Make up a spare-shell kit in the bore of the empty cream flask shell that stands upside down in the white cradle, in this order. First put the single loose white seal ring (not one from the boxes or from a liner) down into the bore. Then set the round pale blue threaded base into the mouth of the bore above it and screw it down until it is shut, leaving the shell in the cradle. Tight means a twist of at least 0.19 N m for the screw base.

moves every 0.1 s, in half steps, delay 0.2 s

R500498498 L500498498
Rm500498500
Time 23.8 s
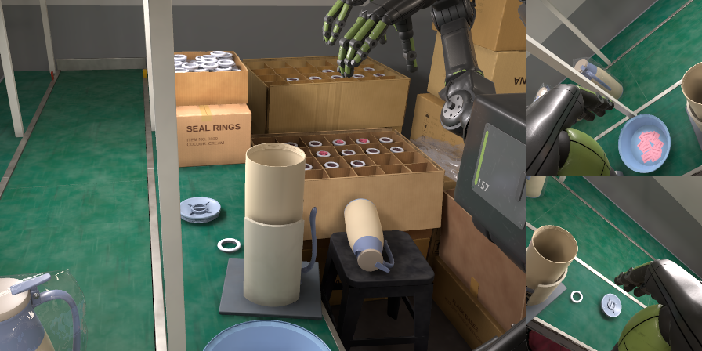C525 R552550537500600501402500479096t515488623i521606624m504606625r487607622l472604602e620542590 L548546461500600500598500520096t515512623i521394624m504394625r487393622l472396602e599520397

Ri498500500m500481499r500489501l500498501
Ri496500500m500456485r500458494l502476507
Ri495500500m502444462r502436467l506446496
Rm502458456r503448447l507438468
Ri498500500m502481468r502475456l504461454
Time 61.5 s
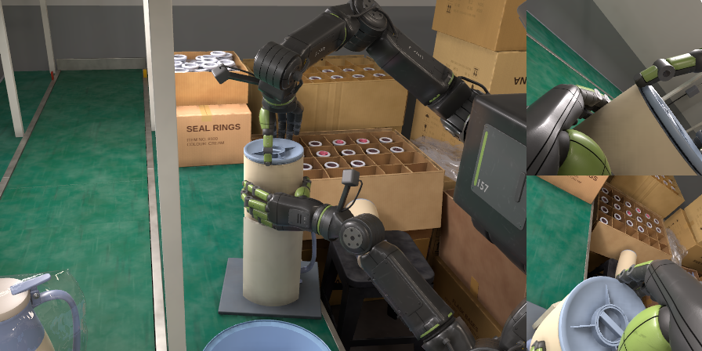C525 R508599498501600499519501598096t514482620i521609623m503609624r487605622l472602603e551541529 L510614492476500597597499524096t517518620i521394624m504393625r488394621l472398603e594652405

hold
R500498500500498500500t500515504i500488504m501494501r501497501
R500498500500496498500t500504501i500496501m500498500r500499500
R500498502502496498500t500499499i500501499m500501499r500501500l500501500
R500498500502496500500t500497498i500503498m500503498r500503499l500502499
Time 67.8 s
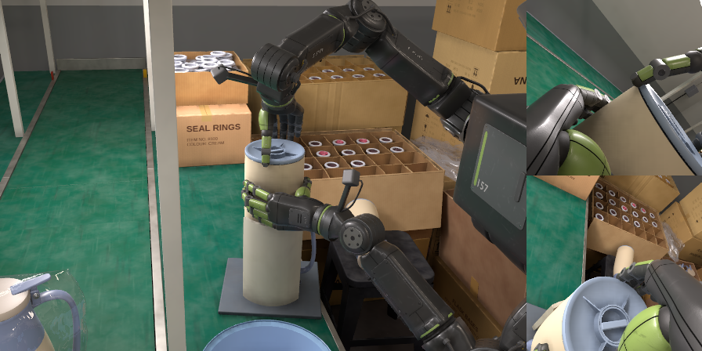C525 R508599498500600499521501598096t514481619i521610622m504611623r487608621l472602604e551541529 L511614492476500597597499524096t515519620i521394624m504393625r488394622l472398603e594652405

R502498498500486500500t500490494i500511492m500511492r501511493
R502498498500478500500t497495496r500511493e507490507
R502498498500470500500t499499499i500502499l499505495
R502498498500460500500r500503498
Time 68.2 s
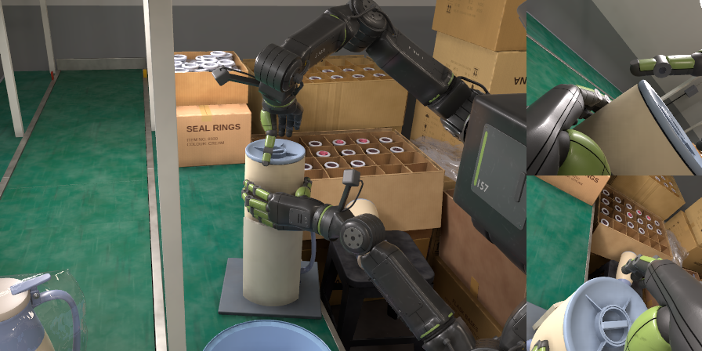C525 R508599497500600500513500599096t516470613i521622613m503623614r488620613l472616593e551541529 L511614492476500597597500524096t515519620i521395624m504393625r488394622l472398603e594652405

R502500498500450500500t502500500
R500498498500436498500
R501498496500422498500
R503498494500412498500e523494560
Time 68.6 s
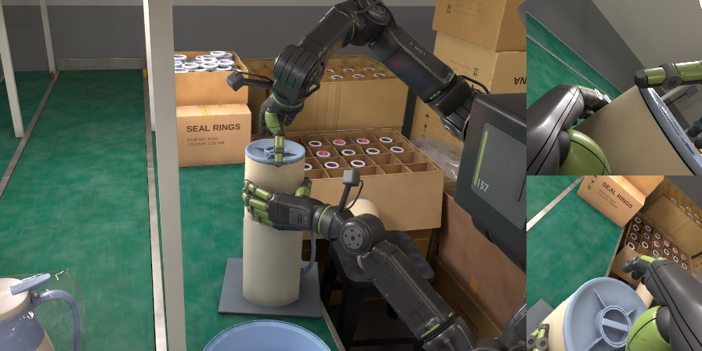C525 R508599497500600500480500598096t515470613i521623613m504624614r487624611l471618591e553538534 L511614492476500597597500524096t515519620i521395624m504393625r488394622l472398603e594652405

R505498497500410500500
R505498497500410500500
R505500495500410498500
R505500495502410498500e519530580
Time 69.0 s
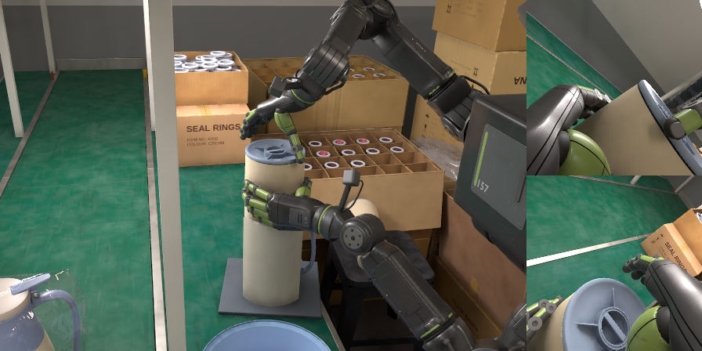C525 R508599496500600500424500565096t515470613i521623613m504624614r488624611l471618591e558538547 L511614492476500597597500524096t515519620i522395624m504393625r488394622l472398603e594652405

R507500497500408498500
R507498497500408498500
R506500499500410498500e518548566 Lt498485503r500502501
R507500497500416498500
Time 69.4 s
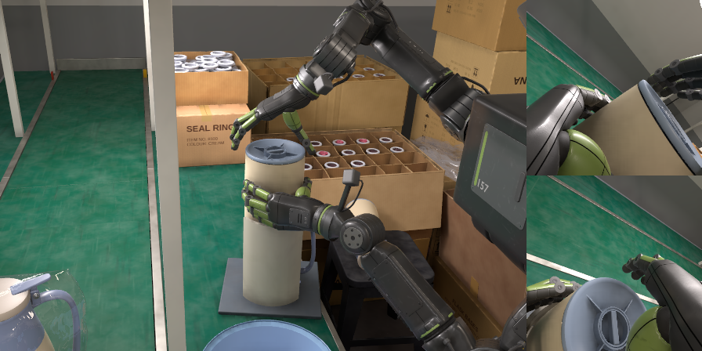C525 R509599496500600500400500501096t515470613i521623613m504624614r488624611l471618591e562545564 L511614492476500597597500524096t515519620i522395624m504393625r488394622l472398603e594652405

R506500499500424498500
R506500499500440498500
R504498499500458500500
R502498498500478500500
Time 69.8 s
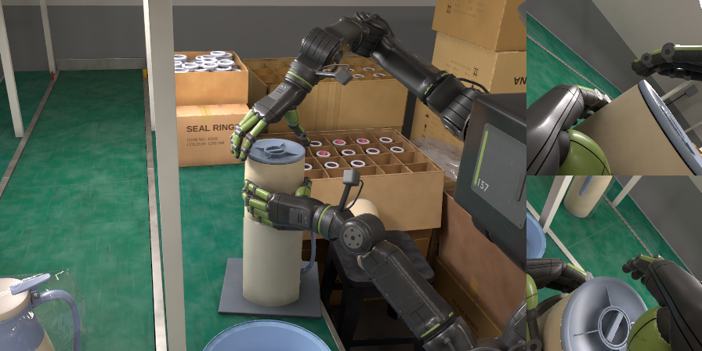C525 R509599496500600500417500445096t515470613i521623613m504624614r488624611l471618591e565554576 L511614492476500597597500524096t515519620i522395624m504393625r488393622l472398603e594652405

hold
hold
R502496500500500500500t500504503i500493505m500494505r500494505l501494505
R502496502t500512507i500487508m500488508r500488508l501488510
Rt500512507i500487508m500488508r500487508l500488509
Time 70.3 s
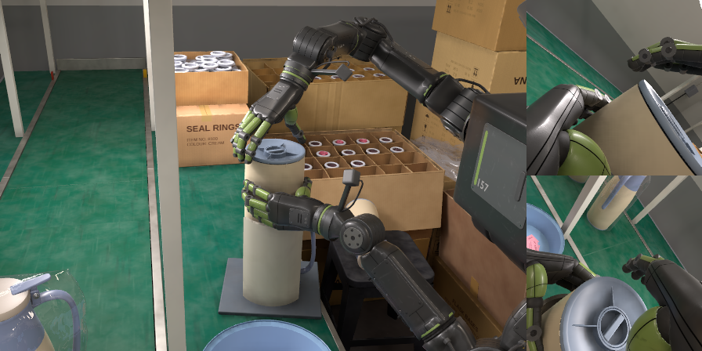C525 R509599496500600500425500433096t515470613i521623613m504624614r488624611l471618591e564558577 L511614492476500597597500524096t515519620i522395624m505393625r488393622l472398603e594652405

Ri500488507m500487507r500487507l500491506
Rt500500501i500496503m500498501r500496502l500499500
R500498498500504500500t500500498i500500499m500502498l500502499
R500500498500520500500t500509502i499495500m500500498
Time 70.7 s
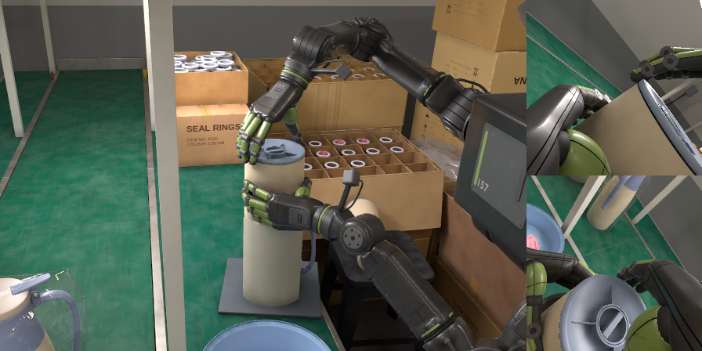C525 R509599496500600500425500433096t515478618i521611621m504611623r488610619l472605602e565558578 L511614492476500597597500524096t515519620i522394624m504393625r488393622l472398603e594652405

R500500498500538502500t501519506i499491502m500496500e504476488
R500496498502558502500t501517506i499491502
R498496498502572502500t501518505i499487504m500494502r500497502l500497502
R496498499500580502500t501519504i500484505m500490503r500495502l500496502
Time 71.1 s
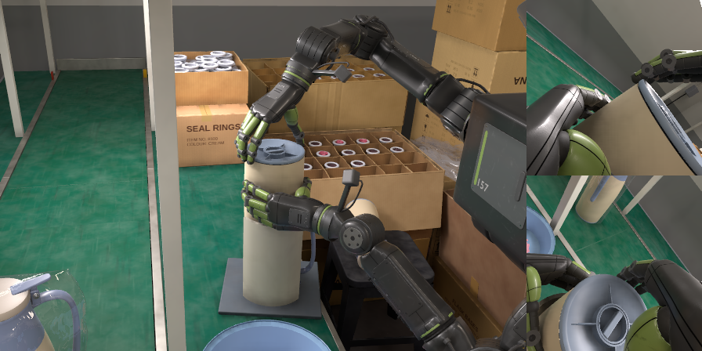C525 R509599496500600500417500445096t515481619i521610621m504610622r488610620l472607601e565555577 L511614492476500597597500524096t516518620i521394624m504393625r488393622l472398603e594652405

R494498499499584504500t501520505i500483506r500494502l500496502
R496498501499586504500t500520504i499482506m500491503e485452433
R496498501499586504500i499482505r500496501
R496498501501586504500
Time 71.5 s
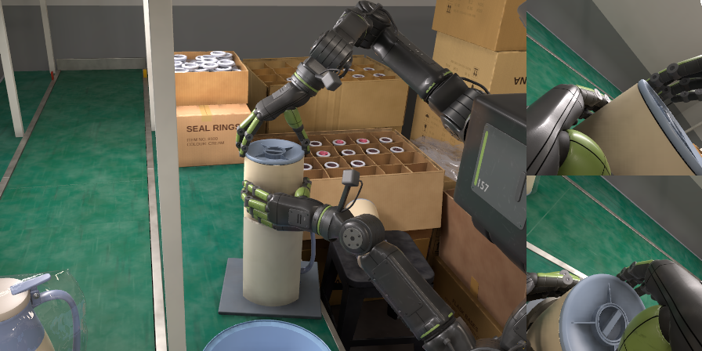C525 R509599496501600500400501498096t515482620i521610622m504609623r487606621l472603603e563547567 L510614492476500597597499524096t516518620i521394624m504393625r488393622l472398603e594652405

R495498503501586504500
R497498504501584504500e482478422
R497498504501584504500
R499498504501580504500
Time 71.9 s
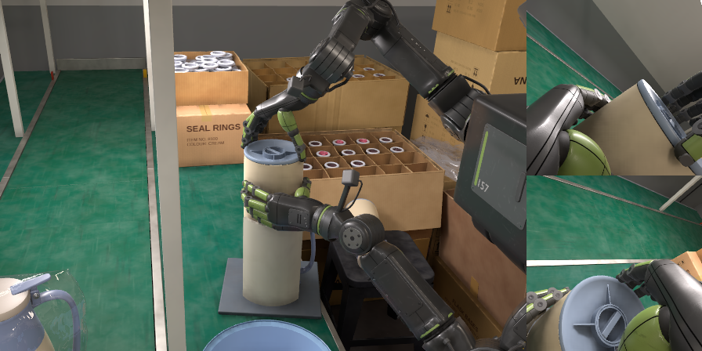C525 R508599496501600499418501558096t514481620i521609623m504608624r487605622l472602603e559539551 L510614492476500597597499524096t516518620i521394624m504393625r488393622l472398603e594652405

R499498504501574504500
R499498504502566502500t503520504m500493501
R499498504502560502500
R501498504502554502500t506520504m499492501r501496501
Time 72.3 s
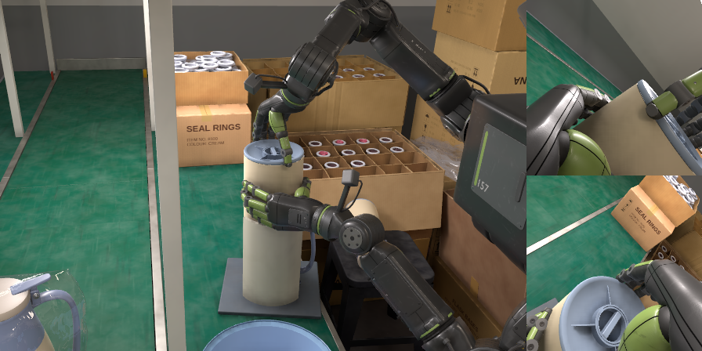C525 R508599497501600499463501593096t513482620i521609623m504608624r487605622l472602603e555538538 L510614492476500597597499524096t516518620i521394624m504393625r488393622l472398603e594652405

R502498502502548502500e491506468
R502498502502540500500t508519504
R502498502502534500500
R502498502500528500500t510518504i498482504m498491501
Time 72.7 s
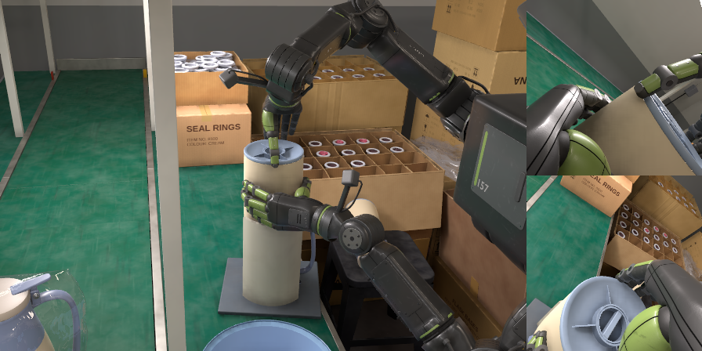C525 R508599497500600499502501600096t511482620i522609623m504609624r487606622l472602603e552539531 L511614492477500597597499523096t516518620i521394624m504393625r488393622l472398603e594651405

R502498502500522500500
Rt512518504i497482504r500494502
Rt513518504r500495501
hold
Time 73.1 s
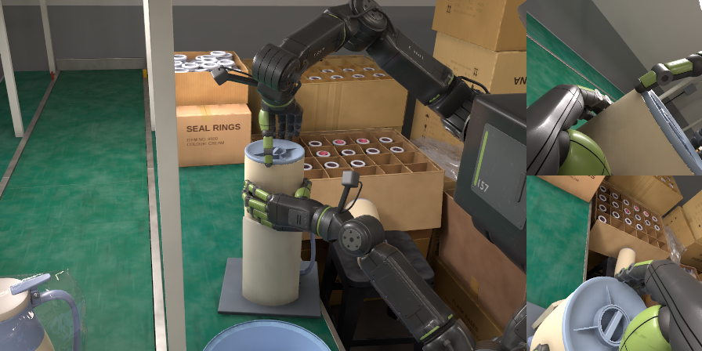C525 R508599498500600499519501598096t511483620i523609622m505610624r487607621l472602603e551541529 L511614491478500597597500522096t515517620i522396624m505395625r488394622l472398603e594651403

Rt514518504i496482505m497490502r500494502
Rt508514504i497486504m498493501r500496501l500500501 Lt496490502i500513503m500506501r500501500l500501501
R500496498502504500500t502504502i499495502m499498501r500499501 Lt500497501i500504501m500502500r500501500l500500501
R500498498502502500500t498499499i501501499m500501499r500501499l500501499 Lt500501499i500499500m500499500r500499499l500499499
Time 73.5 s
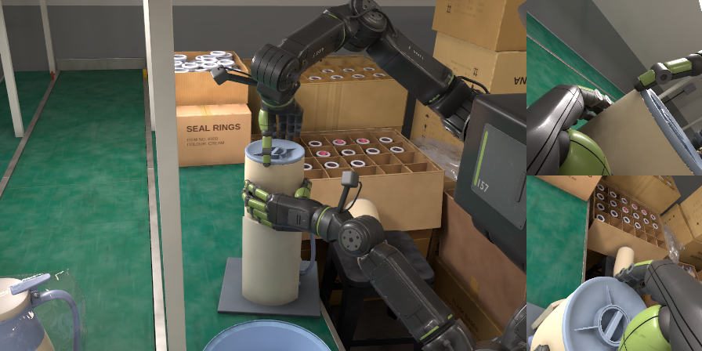C525 R508599498500600500520500598096t514483620i522609622m504610624r487607621l472602603e551541529 L511614491478500598598499522096t515517620i522396624m505395625r488394622l472398603e594651403

R502498498500502500500t499497498i501503498m500503498r500503498l500503498 Lt500503498i500497500m500497499r500496498l500496498
Rt498496497i501505496m501505496r501505497l500506496 Lt500505497i500496499m500495498r500494497l500493495
Rt505488492i499518486m500515488r501520486l499516488 Lt503513492i500481487m500483489r500484490l498483487
R502494500500500500500t502485489i499518486m500518486r501521484l498518485 L503498496t500516487i499473477m500477483r500482487l497481483
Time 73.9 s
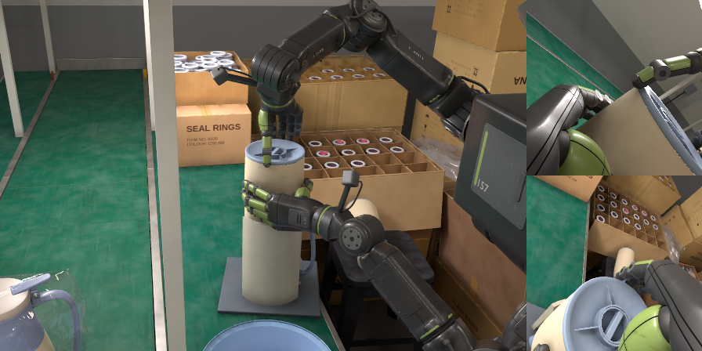C525 R508599498500600500520500598096t512480619i523612621m504613622r487609620l472604602e551541529 L511614492477500597597500523096t515520619i522392623m505392625r488392621l472397603e594651404

R502482500500496500500t503488490m499513489r500516487l498514487 L505498485t498512489i499479482m499482486
R504468501500490500500t504494494i499505496l499508491 L508498473t498505493i500492492r500490491l499492491
R505454505500482500500r500501499e519476507 L512496461i500501501
R510446514500472500500t501499498e527468519 L514496454t501500500l499496495
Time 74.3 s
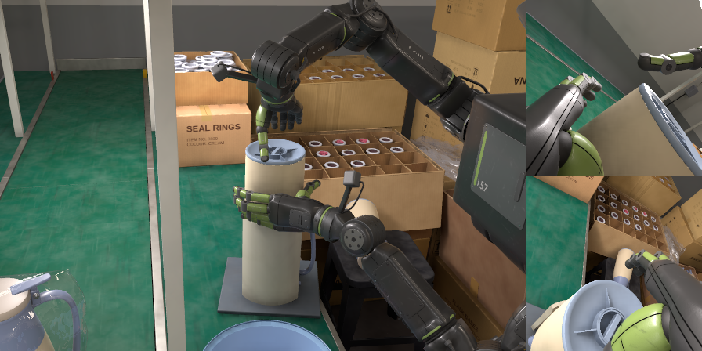C525 R508597498500600500518500598096t514465608i522630607m504630608r488630605l470622587e552540529 L511614490476500597597500524096t515536607i521368604m504370609r488374608l470380589e595652404

R515444531502466500500t495500498e536464538 L517498446i500501502
R520448550502464500500t497500499e548458554 L517498442e525502455
R525452561500464500500e552464567 L517498444e527500460
R526454563500464498500t501500500 L516498450e521494455
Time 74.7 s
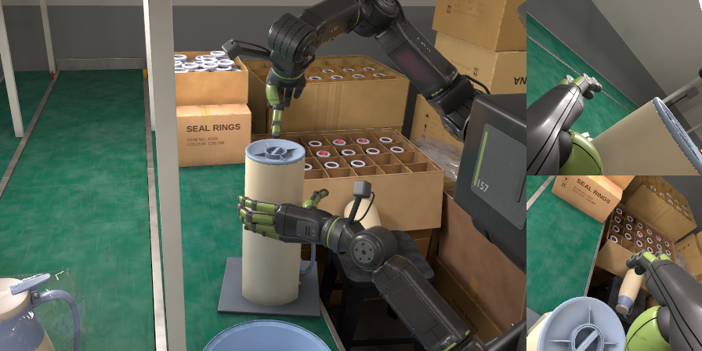C525 R509586503500600500496500600096t515463606i521630607m504630608r488631604l469625583e557534534 L514614480476500597597500524096t515536606i521370607m504369608r488370604l470377586e598651395

R523460556500468498500 L511496455e518488454
R519468546500474500500 L508498461e514488462
R513476534500482500500 L507498471
R510482524502488500500 L507498479
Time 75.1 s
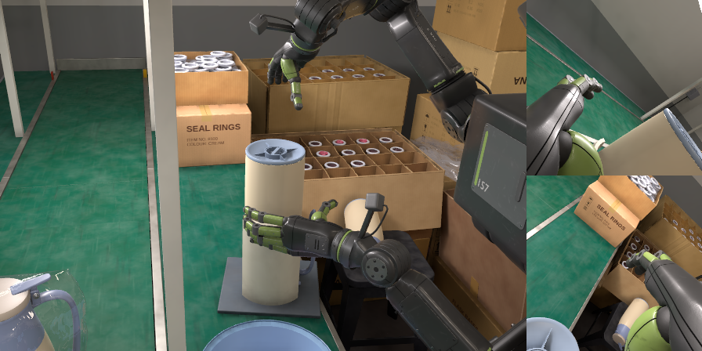C525 R514577516500600500471500596096t515464606i521630607m504630608r488631604l469625583e568528549 L517614469476500597597500524096t515536606i521370607m504369608r488370604l470377586e603650385

R508488511502494500500 L506496489
hold
R502498498
R502498498500500500500
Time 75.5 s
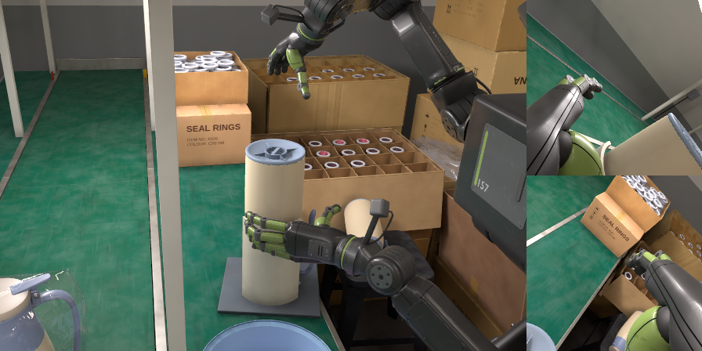C525 R516574520500600500463500593096t515464606i521630607m504630608r488631604l469625583e572529556 L517614465476500597597500524096t515536606i521370607m504369608r488370604l470377586e605649381

hold
hold
L502498500
R502496500
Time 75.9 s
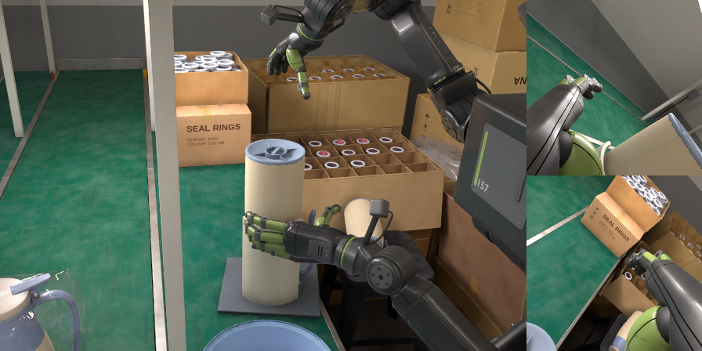C525 R516574520500600500463500593096t515464606i521630607m504630608r488631604l469625583e572529556 L517614466476500597597500524096t515536606i521370607m504369608r488370604l470377586e605649381

hold
L502498500
hold
hold
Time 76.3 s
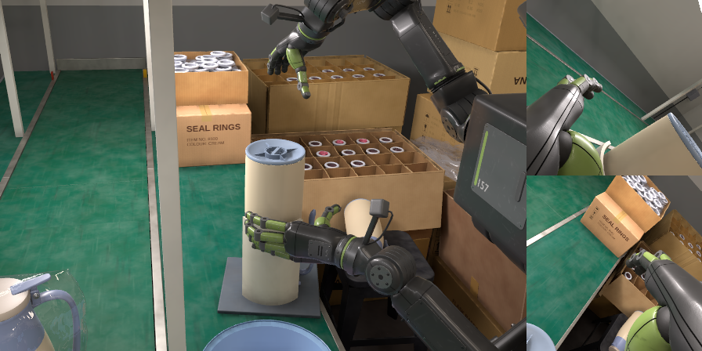C525 R516574520500600500463500593096t515464606i521630607m504630608r488631604l469625583e572529556 L517614466476500597597500524096t515536606i521370607m504369608r488370604l470377586e605649381

done
